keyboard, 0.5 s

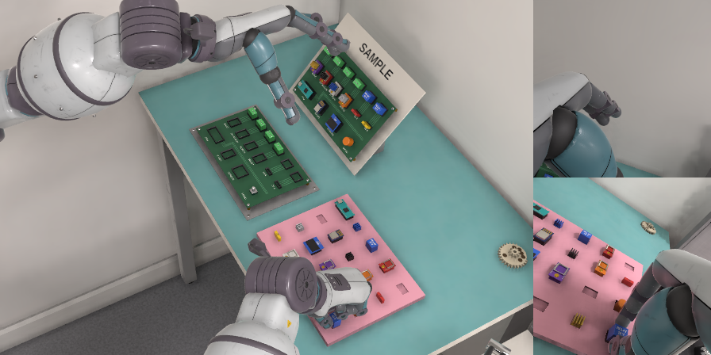R 125 1131 620, 2 100 1, 92 -2 39, 2, tips 21 41 153, 24 72 155, 9 55 85. L 71 721 791, 70 66 -26, -51 21 -84, 119, tips 21 14 152, 30 -130 154, 6 -130 154. Base. Camera 1988, 0 77 64, 100 0 0

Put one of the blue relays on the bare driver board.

R> a6 r21 w29 x2
